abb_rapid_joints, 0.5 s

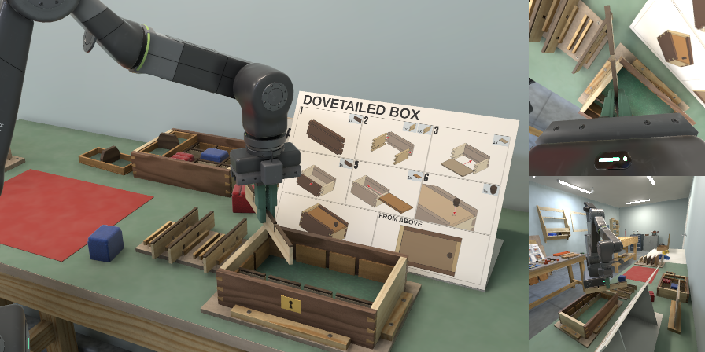R joints -11 38 76 0 66 -79, 597 35 965, -1 1 -100, 100 -2 -1, 5. Torso joints 431. Base. Camera 284 -919 1504, 28 86 -42, 95 -32 -2
MoveAbsJ [-10.5,38.0,75.9,0.4,66.4,-78.7], vmax, fine, tool0;
g_MoveTo 5.2;
Set_torso [431.2];
Set_base [0.0,0.0,0.0];

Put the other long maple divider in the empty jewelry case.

MoveAbsJ [-1.6,44.3,64.9,0.1,71.0,-119.8], vmax, fine, tool0;
g_MoveTo 0.0;
Set_base [-0.1,-0.1,0.0];
